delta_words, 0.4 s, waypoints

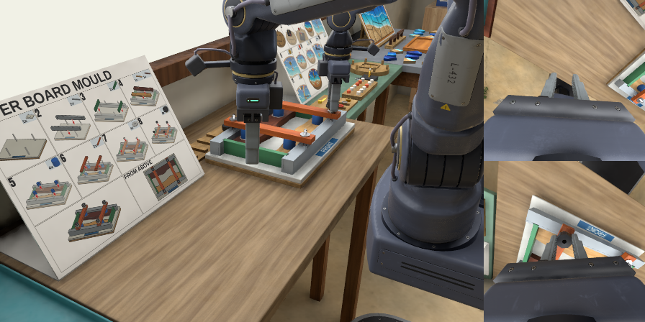R 238 407 1141, 0 100 0, 1 0 -100, 29. L 17 323 677, 0 100 0, 2 0 100, 31. Base. Camera 515, 0 45 89, 100 0 0

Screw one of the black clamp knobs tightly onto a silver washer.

R right 0 ccw 1 open 15 L right 0 B500500500
